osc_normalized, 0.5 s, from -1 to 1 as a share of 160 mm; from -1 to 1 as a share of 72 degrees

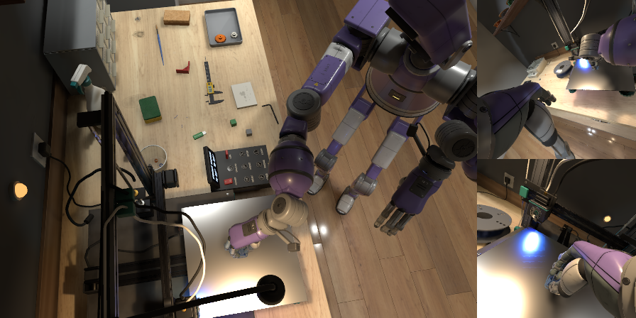R 761 -123 153, 15 5 -99, 70 -71 7, 11, tips 15 34 124, 24 60 126, 7 60 126, -10 40 64. L 494 126 334, 0 0 -100, -100 0 0, 96, tips 15 12 123, 21 -106 124, 4 -106 125, -13 -107 122. Camera 953 -18 1179, -37 -24 -90, -59 81 2

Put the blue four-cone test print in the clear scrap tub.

[-0.014, -0.018, 0.182, 0.000, 0.000, 0.007, 0.84, 0.000, 0.000, 0.000, 0.002, -0.009, -0.004, 0.000, 0.000, 0.000, 0.000, 0.000, 0.000, 0.000, 0.000, 0.000, 0.000, 0.000, 0.000, -1.00, 0.000, 0.000, 0.000, 0.000, 0.000, 0.000, 0.000, 0.000, 0.000, 0.000, 0.000, 0.000]
